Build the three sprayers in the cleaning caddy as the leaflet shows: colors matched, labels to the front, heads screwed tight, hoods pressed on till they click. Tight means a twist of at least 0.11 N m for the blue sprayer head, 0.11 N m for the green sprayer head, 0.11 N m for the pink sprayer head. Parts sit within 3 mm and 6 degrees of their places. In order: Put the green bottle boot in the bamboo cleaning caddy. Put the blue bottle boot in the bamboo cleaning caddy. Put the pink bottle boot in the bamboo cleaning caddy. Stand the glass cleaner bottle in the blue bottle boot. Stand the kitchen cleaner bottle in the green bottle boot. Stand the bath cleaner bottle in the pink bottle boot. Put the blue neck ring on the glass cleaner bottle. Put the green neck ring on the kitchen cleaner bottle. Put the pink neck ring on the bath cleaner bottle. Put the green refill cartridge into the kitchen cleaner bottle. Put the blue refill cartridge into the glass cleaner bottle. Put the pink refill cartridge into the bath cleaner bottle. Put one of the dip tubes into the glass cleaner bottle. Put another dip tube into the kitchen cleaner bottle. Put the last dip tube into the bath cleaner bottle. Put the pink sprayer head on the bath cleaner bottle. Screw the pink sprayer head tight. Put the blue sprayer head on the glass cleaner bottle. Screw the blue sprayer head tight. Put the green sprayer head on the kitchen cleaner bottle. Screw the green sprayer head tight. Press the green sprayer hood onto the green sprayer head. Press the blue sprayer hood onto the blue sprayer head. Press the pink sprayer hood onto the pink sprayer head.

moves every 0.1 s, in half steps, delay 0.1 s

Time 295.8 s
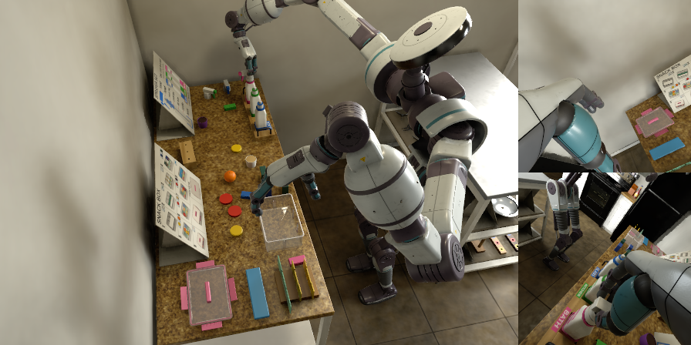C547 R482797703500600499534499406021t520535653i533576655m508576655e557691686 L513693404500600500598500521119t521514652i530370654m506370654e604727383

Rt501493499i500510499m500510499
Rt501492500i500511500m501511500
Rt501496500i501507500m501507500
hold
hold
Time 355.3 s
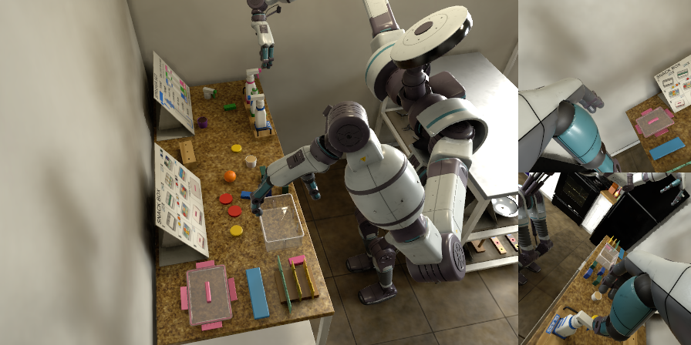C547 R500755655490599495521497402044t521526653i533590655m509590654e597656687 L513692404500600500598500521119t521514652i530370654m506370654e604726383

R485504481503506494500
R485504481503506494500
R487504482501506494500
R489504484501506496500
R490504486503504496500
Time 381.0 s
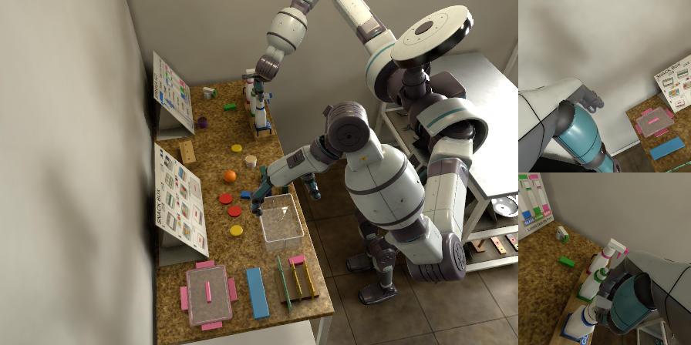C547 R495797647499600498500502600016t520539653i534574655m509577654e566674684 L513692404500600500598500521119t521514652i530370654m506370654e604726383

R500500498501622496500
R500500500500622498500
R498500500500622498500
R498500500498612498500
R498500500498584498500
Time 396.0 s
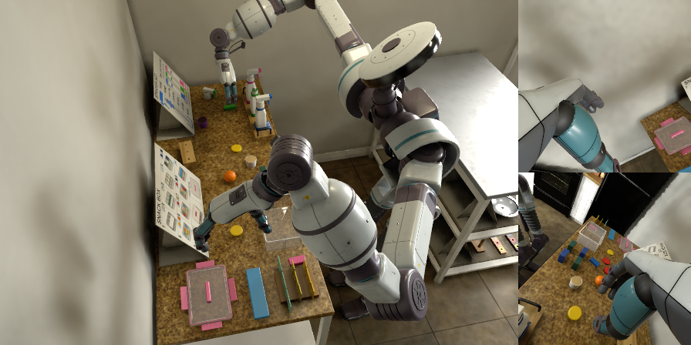C547 R461783629499600499515499401043t521527653i534589655m509590654e554688677 L483693380500600500598500521119t521514652i530370654m506370654e574726360

R468528570502444500500e409476440
R464530569502442500500e401474426
R461534575502436500500e400498430
R460538582502430498500e405526439
R459542588504428499500
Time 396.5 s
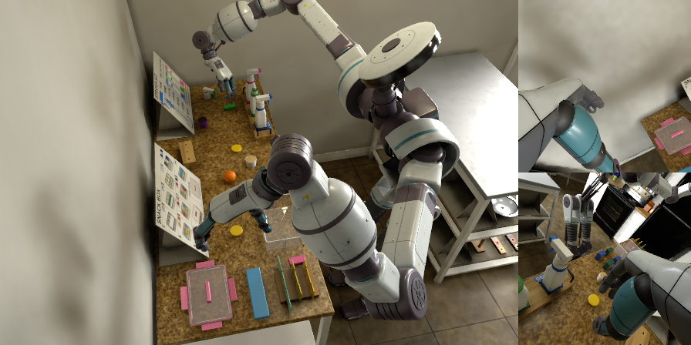C547 R454790648499600498562499421044t521526653i534590655m509591654e532688665 L483693380500600500598500521119t521514652i530370654m506370654e574726360

R459544588504430501500
R459540586504430501500
R459538586504428501500
R459538584504428501500
R459540584504428501500
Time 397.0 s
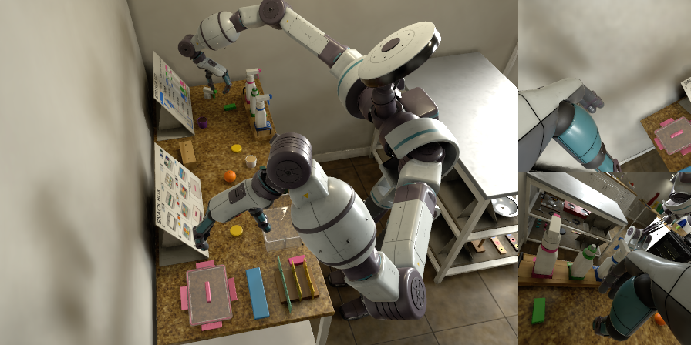C547 R444801672500600498596499473044t521526653i534590655m509591654e513699653 L483692380500600500598500521119t521514652i530370654m506370654e574726360

R459540586504428501500
R459542588504430503500
R459540588504430503500
R459540588504428503500
R459540586504428503500
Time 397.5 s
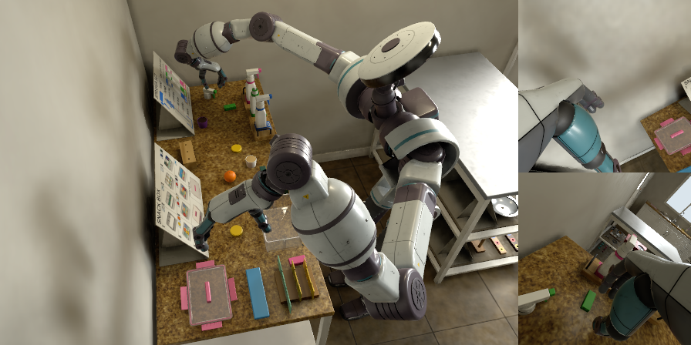C547 R434811694501600497594500534044t521526653i534590655m509591654e504711646 L483692380500600500598500521119t521514652i530370654m506370654e574726360

R461540585504432503500
R464538579504436503500
R468536572504442503500
R472532560504452503500
R477530549502462502500
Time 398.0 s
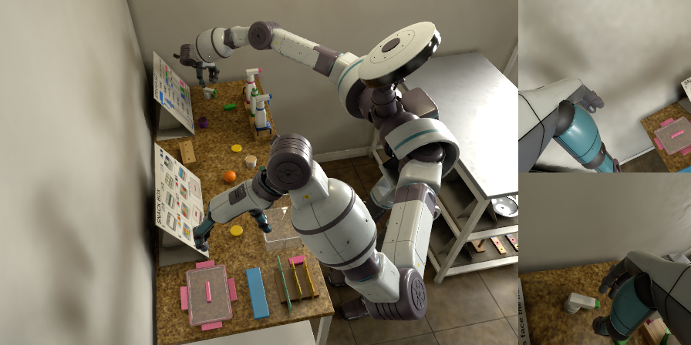C547 R425821715501600498560501580044t521526653i534590655m509591654e503719647 L483692380500600500598500521119t521514652i530370654m506370654e574726360

R482526535501470504500
R488524524501478504500
R492514513
hold
hold
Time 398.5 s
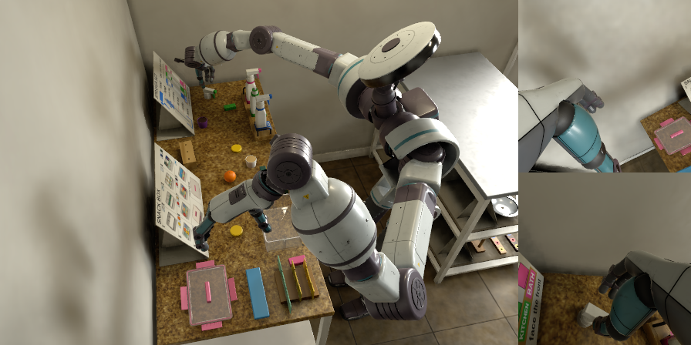C547 R422827723501600499539501592044t521526653i534590655m509591654e504725649 L483692380500600500598500521119t521514652i530370654m506370654e574726360

hold
R500518498
R499534496502498500500
R499544496
R496538497
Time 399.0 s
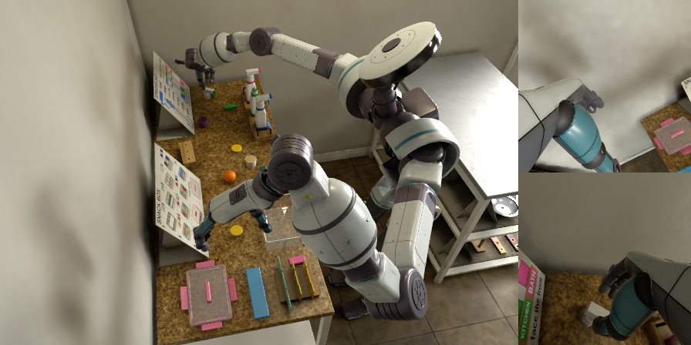C547 R421830723500600499539501592044t521526653i534590655m509591654e503727648 L483692380500600500598500521119t521514652i530370654m506370654e574726360

R498532500
R500522500
R502512500
hold
hold
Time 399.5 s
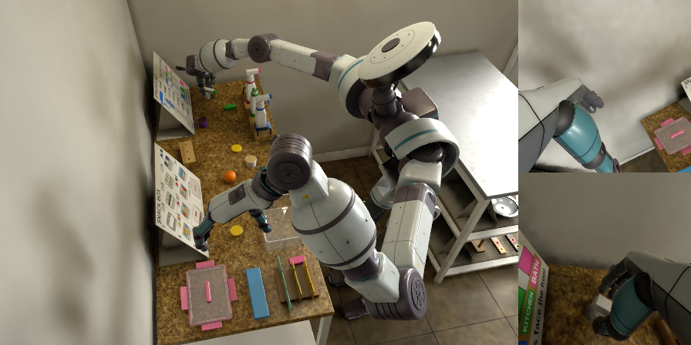C547 R421838723500600500538500592044t521526653i534590655m509591654e502733646 L483692380500600500598500521119t521514652i530370654m506370654e574726360

hold
Rt500503500i500497500m500499500
Rt500506500i500494500m500495500
hold
Rt500505500i500494500m500495500
Rt500504500i500494500m500495500
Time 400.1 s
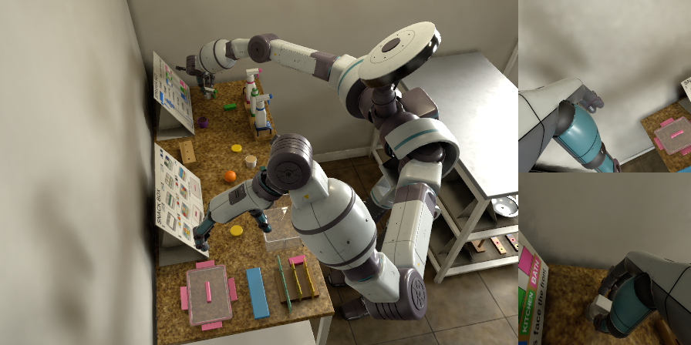C547 R421838723500600500538500592034t521531653i534585655m509586654e502733646 L483692380500600500598500521119t521514652i530370654m506370654e574726360

Rt500504500i500494500m500495500
Rt500504500i500494500m500495500
Rt500504500i500494500m500495500
Rt500504500i500494500m500495500
Rt500501500i500493500m500495500
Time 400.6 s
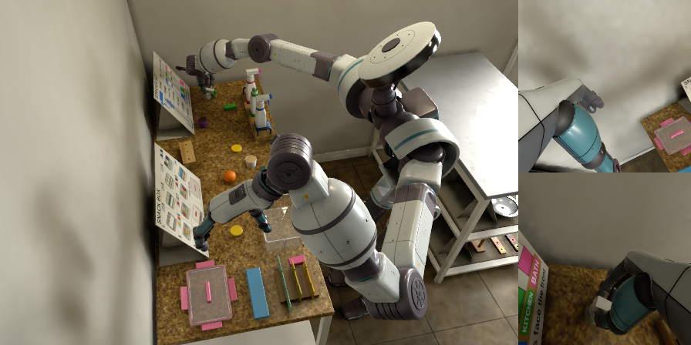C547 R421838723500600500538500592021t521536653i534576655m509579654e502733646 L483692380500600500598500521119t521514652i530370654m506370654e574726360

Ri500498499m501500500
Rt502515496i498493497m500495497
R500496500t503530490i497488495m499489495
R500476498t505538485i497482493m499484493
R502450498
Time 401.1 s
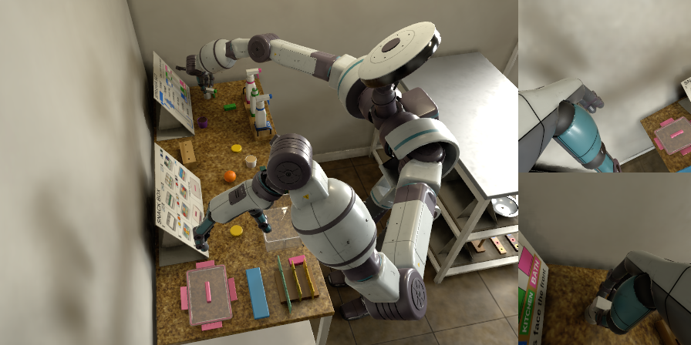C547 R421837723500600500538500592016t521538653i533574655m509577654e502732646 L483693380500600500598500521119t521514652i530370654m506370654e574726360

R505420497i497480493m499484493
R511402494500498498500e528416527
R516394487500496498500m498483492e542408538
R523400484498494500500
R527410482498492500500
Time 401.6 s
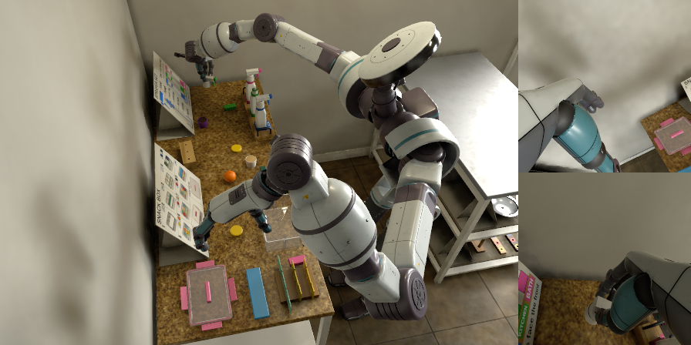C547 R423815721500600500536500593016t521539653i535573655m509577654e508713652 L483692380500600501598500521119t521514652i530370654m506370654e574726360

R534420479500492498500
R539430474500492498500
R543436471498490498500
R550444466498488498500e580448544
R555452463498486498500e583458547
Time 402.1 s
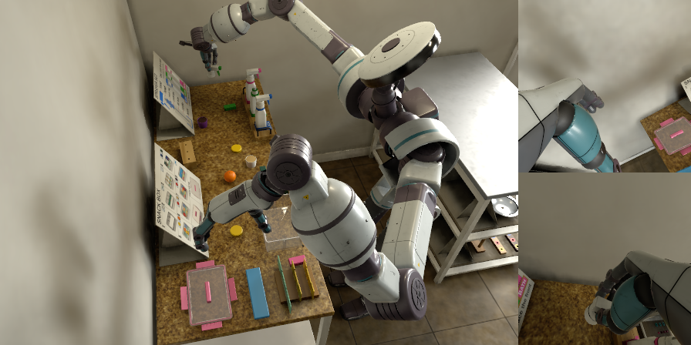C547 R432796714500600500528500596016t521539653i535573655m509576654e524692661 L483693380500600501598500521119t521514652i530370654m506370654e574726360

R559462461498486498500
R562468460500484498500
R566476456500484498500
R569478453498482498500
R575480450498480498500
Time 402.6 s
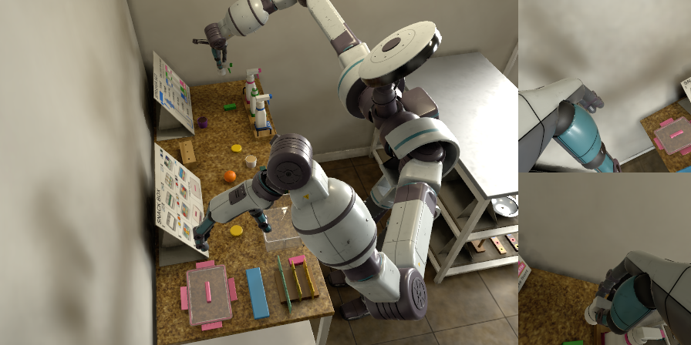C547 R448787702500600501514499599016t521539653i535573655m509576654e546681670 L483693380500600501598500521119t521514652i530370654m506370654e574726360

R582484449500480498500
R589486444500480498500
R596486437498476498500
R596486435498476498500
R592490438498478498500
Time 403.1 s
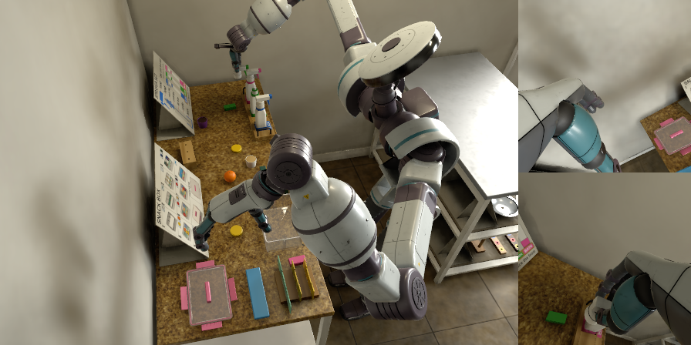C547 R469783687499600501494499600016t521539653i535573655m509576654e567668672 L483692380500600501598500521119t521514652i530370654m506370654e574726360

R580498449498480498500
R566506458498484498500
R550514468498488498500
R532520479500492498500
R518518489
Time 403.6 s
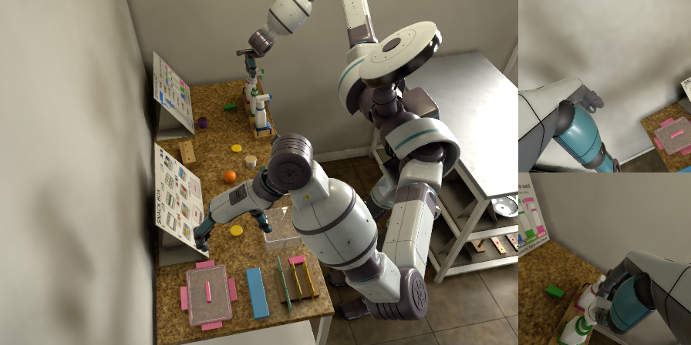C547 R487783675499600501479499598016t521539653i535573655m509576654e582658668 L483692380500600501598500521119t521514652i530370654m506370654e574726360

R507510495498498498500
Rt506535486i495480492
R500500500
hold
R500502502498502500500
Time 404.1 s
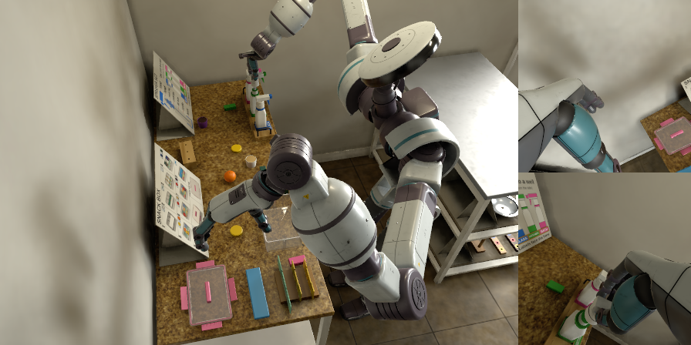C547 R488785674500600501477499597016t521539653i533574655m509576654e582658668 L483692380500600500598500521119t521514652i530370654m506370654e574726360

R499506504496502499500
R497510508492502499500
R497510508492504499500i497479491m499485493
R499510508492504499500
R499510508492504499500
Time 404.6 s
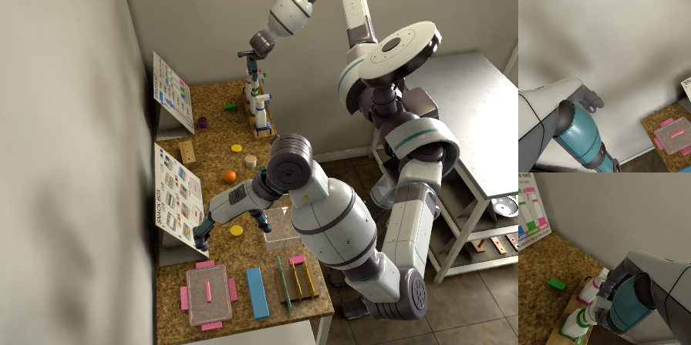C547 R488787675501600496480505598016t521539653i533574655m509576654e582659670 L483692380500600500598500521119t521514652i530370654m506370654e574726360

R499510508490504498500
R499510508490504498500
R499510508492502499500
R497510508492502499500
R497510506492504499500
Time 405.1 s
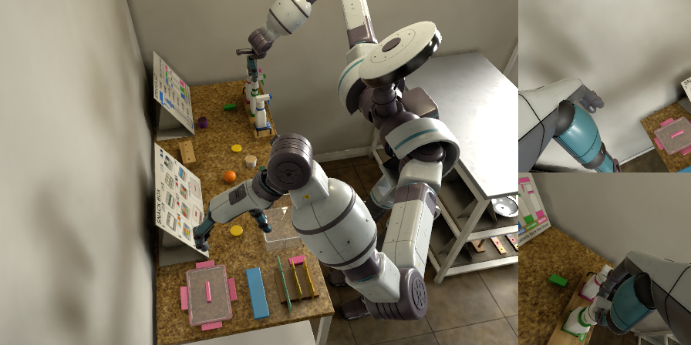C547 R487790677502599488482513598016t521539653i533574655m509576654e583662672 L483692380500600500598500521119t521514652i530370654m506370654e574726360

R499510508492504501500
R499510506494502501500
R500510502
R500508500
R500508498
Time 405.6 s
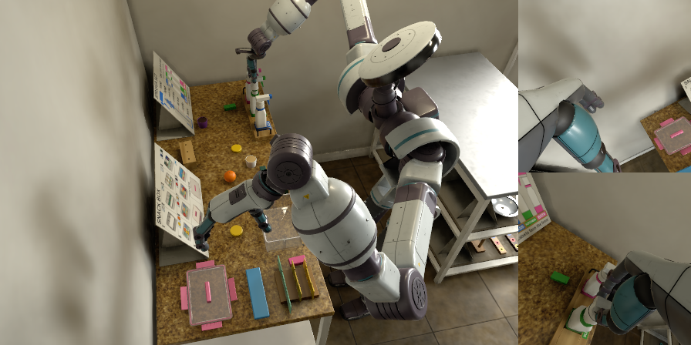C547 R487792678502598482484518597016t521539653i533574655m509576654e583665673 L483692380500600500598500521119t521514652i530370654m506370654e574726360

R501504496502500500500
R501502492506500501500
R504502490512500502500
R504504489516500503500
R504504487519500505500e478490488
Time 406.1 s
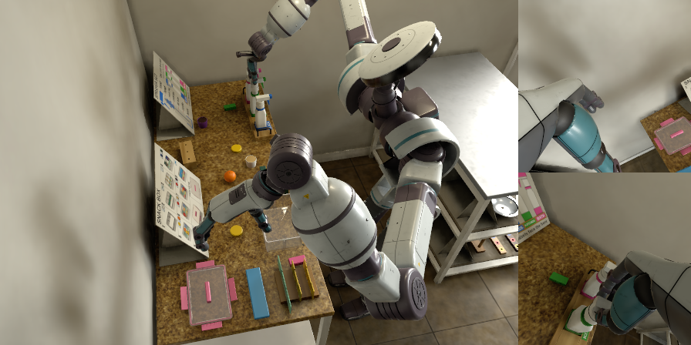C547 R487794676501599488484512598016t521539653i533574655m509576654e582664673 L483692380500600500598500521119t521514652i530370654m506370654e574726360

R503504484521500506500
R502506488517500505500
R501506496
R500506500
R500506502
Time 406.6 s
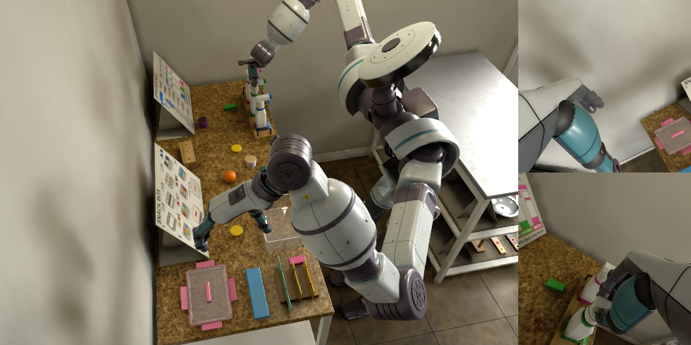C547 R488795674497600501484499599016t521539653i533574655m509576654e577664671 L483693380500600500598500521119t521514652i530370654m506370654e574726360

R500506500
hold
hold
R500502500
hold
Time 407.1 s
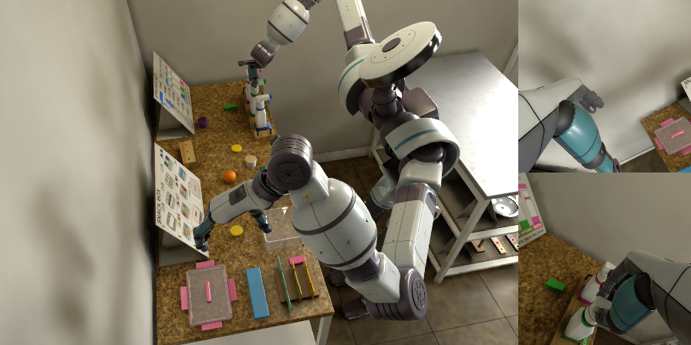C547 R488795674497600501484499599015t521539653i533574655m509576654e576664672 L483693380500600500598500521119t521514652i530370654m506370654e574726360

R500502502500516500500
R502502502498540500500
R500504500498570500500
R498504500500596498500t504535486i498480492
R498504500500610498500e431562515
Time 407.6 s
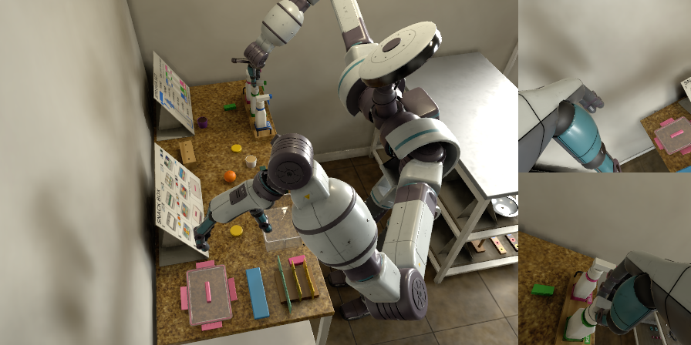C547 R488795675497600501520500598015t521539653i533574655m509576654e572668673 L483692380500600500598500521119t521514652i530370654m506370654e574726360

R500504500498616498500
R500504498498616498500
R500504498498616498500
R500504500500614498500
R500504500498614498500
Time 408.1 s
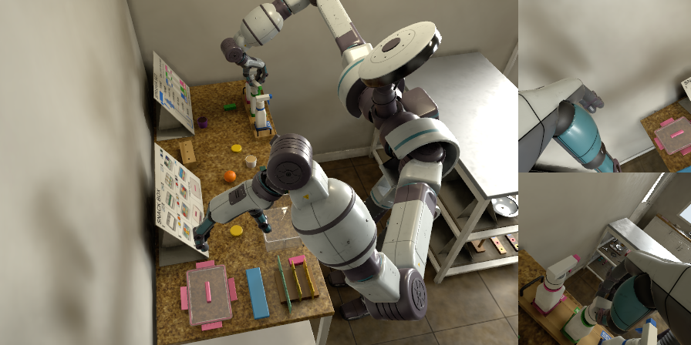C547 R489796674500600502594499534015t521539653i535573655m509576654e558683677 L483692380500600500598500521119t521514652i530370654m506370654e574726360

R498504500498616500500
R498504500498616500500e514526515
R500504500498614500500
R500504500498614500500
R498504500498616500500t506536485
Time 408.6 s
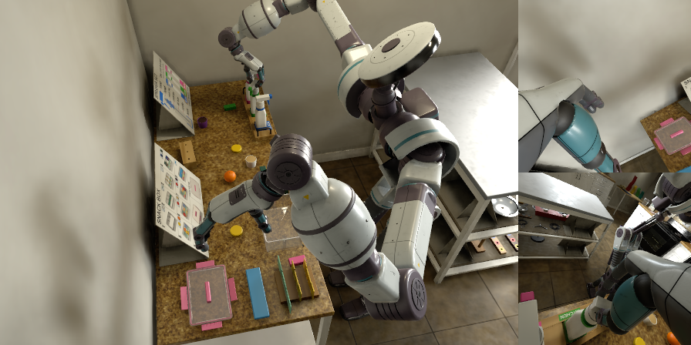C547 R488796674502600501578498438015t521539653i535573655m509576654e559691681 L483693380500600501598500521119t521514652i530370654m506370654e574726360

R498504502498616502500
R500504502500616502500
R500504502500616502500
R500504502498616502500
R499504504498616502500
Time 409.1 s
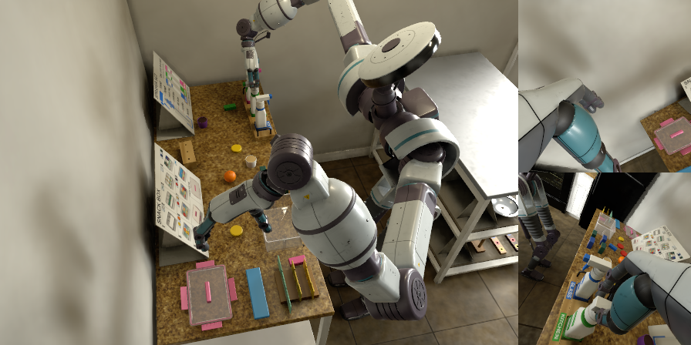C547 R487796674503600499488499401015t521539653i535573655m509576654e573681680 L483692380500600501598500521119t521514652i530370654m506370654e574726360

R501504504500616502500
R501504504499616504500
R502504502501616504500
R502504502502616502500
R502504502502616502500
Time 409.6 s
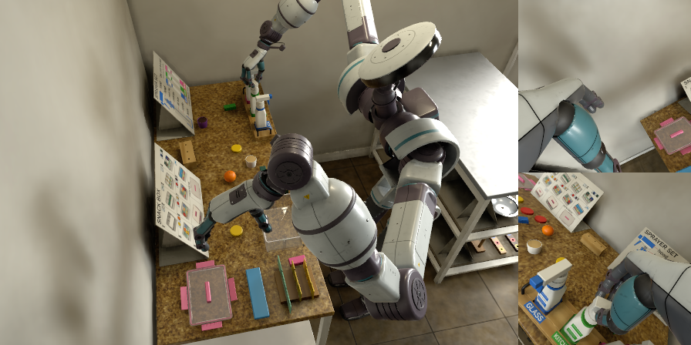C547 R487796674500600497409499459015t521539653i535573655m509576654e587664673 L483692380500600500598500521119t521514652i530370654m506370654e574726360

R502504502500616502500
R502504502502614502500
R502504502502614500500e464476476
R504504501502602500500
R502504500502582498500e448492483
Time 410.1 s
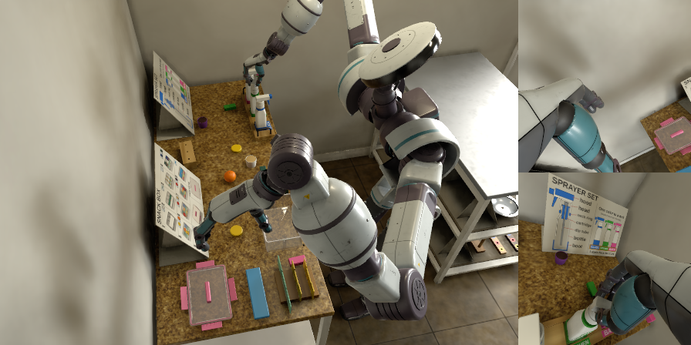C547 R487796675498600498417499556015t521539653i535573655m509576654e585653665 L483692380500600500598500521119t521514652i530370654m506370654e574726360

R502504500502554498500
hold
R502504500502506500500
hold
hold
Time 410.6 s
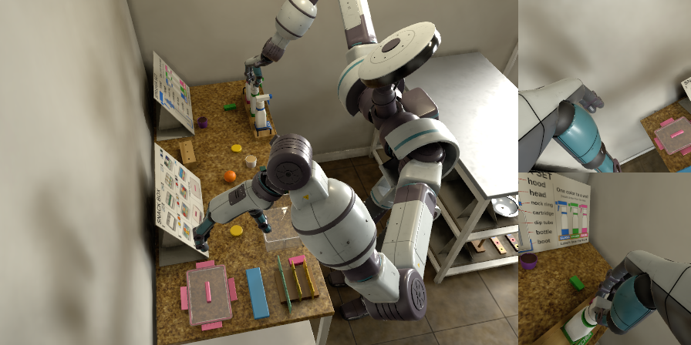C547 R488796675498600500439499579015t521539653i535573655m509576654e578652662 L483692380500600500598500521119t521514652i530370654m506370654e574726360

hold
R498500500
hold
hold
hold
Rt507536486i495480492m499485494
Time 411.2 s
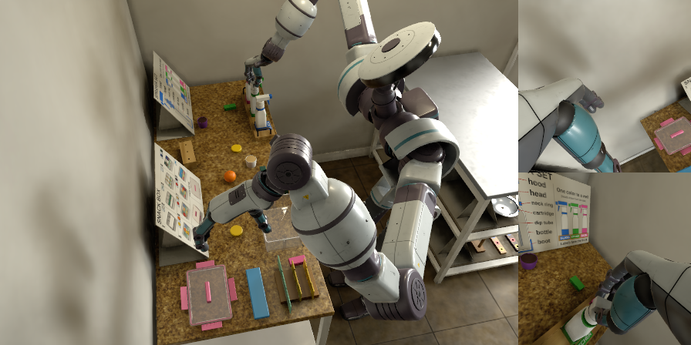C547 R488796675498600500439499579015t521539653i535573655m509576654e578652662 L483692380500600500598500521119t521514652i530370654m506370654e574726360

Rt503519494i497490496m499492497
Rt499500500i501500500m500499500
Rt500499500i501500500m500501500
R500502500i501500500
Rt500500499i500501500m500501500
